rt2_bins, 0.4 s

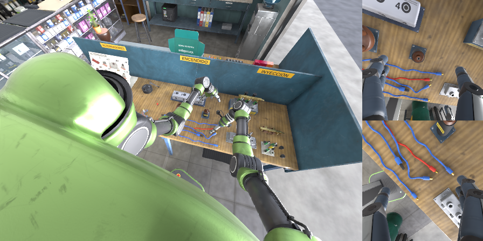R 558 60 176, 6 20 -98, 98 -22 1, 126, tips 0 -75 146, 12 74 147, -12 74 147. L 700 222 204, 15 -2 -99, 57 -81 11, 126, tips 0 75 145, 12 -74 147, -12 -74 147. Base. Camera 80 35 977, 38 29 -88, 61 -79 0

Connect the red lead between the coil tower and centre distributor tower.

0 130 129 127 128 129 128 0 128 128 128 128 128 128 128 128 128 131 129 126 128 129 128 0 128 128 128 128 128 128 128 128 128 177 150 164
